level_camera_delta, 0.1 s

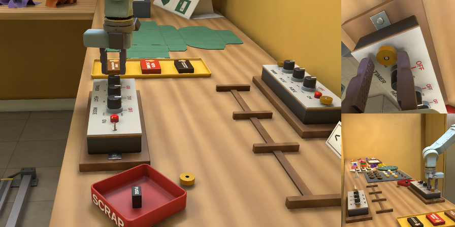R -108 308 906, 0 100 1, 100 0 -7, 31. Camera 398, 1 42 91, 100 -3 0

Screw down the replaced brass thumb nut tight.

R498500507500441499500
